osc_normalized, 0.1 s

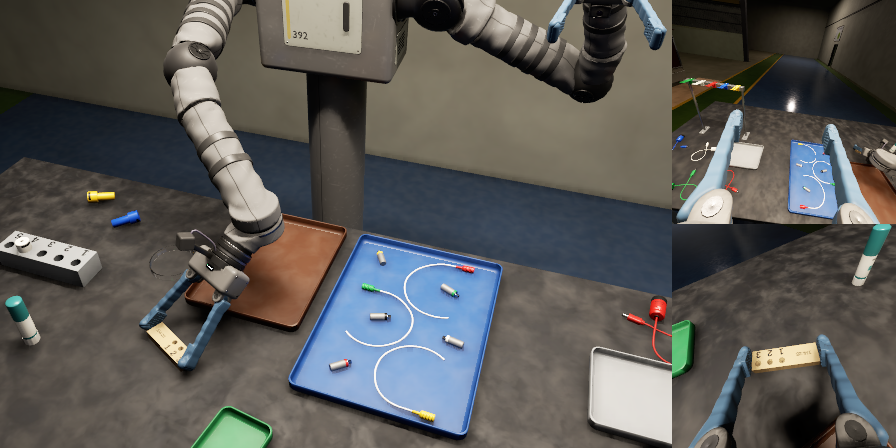R 787 -41 871, 72 -38 -59, -47 -88 0, 100. L 395 532 1308, 98 2 -19, 2 -100 -4, 124. Camera 1322 423 1651, -74 -24 -63, -30 95 -1

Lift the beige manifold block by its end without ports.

[0.000, 0.000, 0.000, 0.000, 0.000, 0.000, -0.90, 0.000, 0.000, 0.000, 0.000, 0.000, 0.000, -1.00]
